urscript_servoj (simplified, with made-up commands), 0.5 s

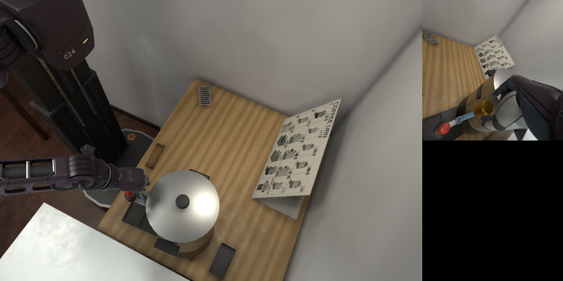R joints 98 67 -119 115 79 -32 6, 456 -203 346, 0 -1 -100, 71 70 0, 28, tips 13 13 104, 10 72 107, 5 37 63, -8 34 56, -18 33 50. Torso joints 866. Base. Camera 748 -350 1152, -21 42 -88, 85 53 5
servoj([1.7018, 1.1752, -2.0734, 2.0041, 1.3793, -0.5665, 0.1063])
rq_move(166)
set_thumb([0.013, 0.013, 0.104])
set_index([0.010, 0.072, 0.107])
set_middle([0.005, 0.037, 0.063])
set_ring([-0.008, 0.034, 0.056])
set_little([-0.018, 0.033, 0.050])
set_torso([0.866])
set_base([0.000, 0.000, 0.0000])

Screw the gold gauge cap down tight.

servoj([1.6587, 1.1658, -2.0782, 1.9860, 1.3399, -0.5225, 0.1192])
rq_move(179)
set_thumb([0.013, 0.023, 0.103])
set_index([0.010, 0.076, 0.107])
set_middle([0.005, 0.037, 0.062])
set_ring([-0.008, 0.034, 0.055])
set_little([-0.018, 0.033, 0.049])
set_torso([0.865])
set_base([0.000, 0.000, 0.0001])
